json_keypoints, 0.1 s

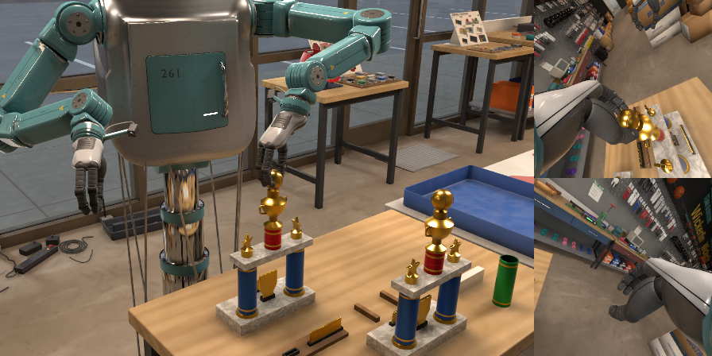R 423 -280 321, 34 -3 -94, 88 -34 33, 34, tips 15 22 124, 21 71 125, 4 72 125. L 449 84 339, 0 0 -100, -58 81 0, 38, tips 16 -20 125, 21 -73 126, 4 -72 126. Base. Camera 1491 -384 781, -85 37 -36, 39 92 1
{"right": {"points": [382.1, -276.2, 434.2, 399.0, -270.6, 312.5, 446.5, -288.9, 330.2], "thumb": [14.5, 22.4, 124.1], "index": [20.9, 70.7, 125.0], "middle": [3.8, 71.7, 125.0]}, "left": {"points": [448.5, 84.1, 458.9, 431.8, 107.4, 338.8, 465.5, 60.5, 338.9], "thumb": [15.6, -19.6, 124.9], "index": [20.8, -73.1, 125.7], "middle": [4.2, -71.6, 125.6]}, "base": [0.0, 0.0, 0.000]}

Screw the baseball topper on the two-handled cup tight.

{"right": {"points": [382.2, -276.3, 434.1, 399.0, -270.7, 312.4, 446.6, -289.0, 330.1], "thumb": [14.4, 21.9, 124.1], "index": [20.8, 70.8, 125.0], "middle": [3.7, 72.1, 125.1]}, "left": {"points": [448.5, 84.2, 458.9, 438.1, 102.4, 338.8, 459.2, 65.5, 338.9], "thumb": [15.6, -24.6, 123.9], "index": [20.8, -70.1, 124.7], "middle": [4.2, -70.6, 124.6]}, "base": [0.1, 0.0, 0.000]}
